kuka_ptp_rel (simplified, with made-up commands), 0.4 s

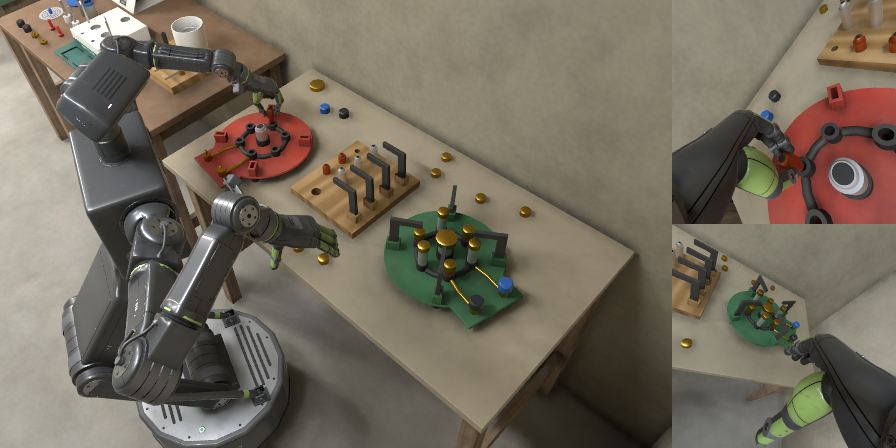R joints 62 108 -23 133 -76 82 -145, 297 -360 1154, 1 0 -100, 100 -1 1, 96, tips 15 -12 123, 21 106 124, 4 106 125, -13 107 122, -28 104 102. L joints 85 83 -95 110 70 -45 27, 466 393 918, 1 0 -100, -99 12 -1, 15, tips 15 -31 124, 23 -62 125, 6 -61 125, -10 -43 56, -22 -42 51. Torso joints 409. Base. Camera 113 -1066 2082, 23 61 -76, 91 -41 -6

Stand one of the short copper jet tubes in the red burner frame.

L: PTP_REL {A1 -0.96, A2 -0.30, A3 -0.43, A4 -0.35, A5 -0.96, A6 1.21, A7 0.60}
L: GRIP(0.8)
